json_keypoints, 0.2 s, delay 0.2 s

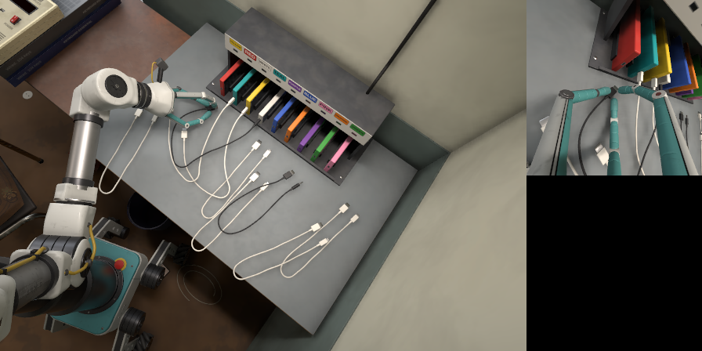R 589 -227 19, 49 -53 -69, -58 -79 20, 17, tips 0 -15 199, 13 8 200, -13 8 200. Base. Camera 180 -464 841, 32 3 -95, 33 -94 8
{"arm": {"points": [530.4, -163.6, 102.3, 600.2, -212.1, 15.5, 578.5, -241.8, 22.8], "thumb": [0.0, -14.5, 199.3], "index": [13.5, 7.8, 199.5], "middle": [-13.4, 7.5, 199.9]}, "base": [0.0, 0.0, 0.000]}

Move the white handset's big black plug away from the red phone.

{"arm": {"points": [540.4, -155.0, 99.0, 605.3, -208.1, 10.8, 582.4, -239.8, 22.4], "thumb": [0.0, -18.2, 200.2], "index": [13.9, 7.9, 199.5], "middle": [-13.7, 7.6, 199.8]}, "base": [-0.1, 0.0, 0.000]}
